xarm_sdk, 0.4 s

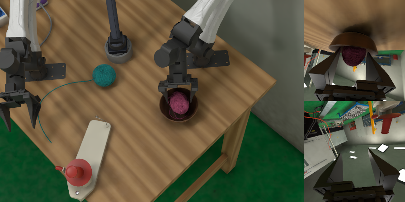R 346 -298 142, 99 4 -17, -3 100 8, 75. L 245 203 51, 70 -4 -71, 7 100 2, 75. Camera 991 153 1442, -47 -3 -88, 6 100 -6
right.set_servo_cartesian([346.3, -298.5, 142.2, 154.2, 79.4, 156.2])
right.set_gripper_position(850)
left.set_servo_cartesian([244.8, 203.2, 50.6, 178.3, 44.4, 174.6])
left.set_gripper_position(850)

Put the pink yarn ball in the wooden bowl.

right.set_servo_cartesian([346.3, -298.4, 142.2, 154.2, 79.4, 156.2])
left.set_servo_cartesian([231.7, 201.5, 132.6, 179.6, 45.3, 175.1])
